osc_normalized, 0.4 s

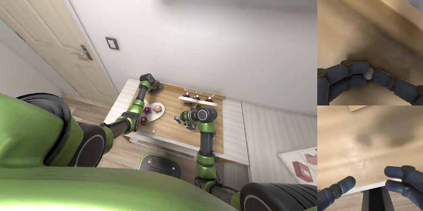R 397 -74 111, 0 0 -100, -17 -99 0, 42, tips 0 -30 130, 12 29 131, -12 29 131. L 697 239 12, 18 17 -97, 51 -86 -6, 6, tips 0 12 129, 12 -10 130, -12 -12 131. Base. Camera 99 19 811, 49 14 -86, 28 -96 0

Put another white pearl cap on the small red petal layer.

[-0.002, -0.001, 0.001, 0.000, 0.000, 0.000, 0.34, 0.000, 0.000, 0.000, 0.000, 0.000, 0.000, 0.000, 0.000, 0.000, -0.059, 0.006, 0.000, 0.000, 0.000, 0.000, 1.00, 0.000, 0.000, 0.000, 0.000, 0.000, 0.000, 0.000, 0.000, 0.000, 0.000, 0.000, 0.000]
